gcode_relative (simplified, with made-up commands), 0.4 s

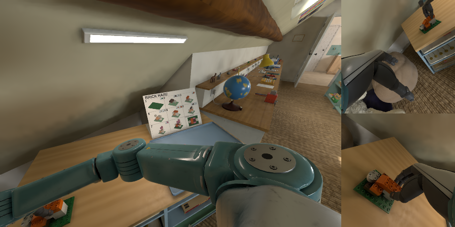R 624 4 66, 1 2 -100, 88 -47 0, 25, tips 15 26 124, 23 66 125, 6 66 125. L 430 419 193, 0 0 -100, -96 29 0, 96, tips 15 12 123, 21 -106 124, 4 -106 125. Base. Head -55 30. Camera 161 -74 567, 49 -71 -51, -82 -57 0

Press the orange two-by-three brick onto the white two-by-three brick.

T1 G91 G1 X0.0 Y-0.3 Z2.9 A0.0 B0.0 C0.0 S27.5
T1 M100 (thumb) -3.4 -33.6 12.3
T1 M100 (index) 1.7 17.8 5.0
T1 M100 (middle) 0.9 17.3 6.5
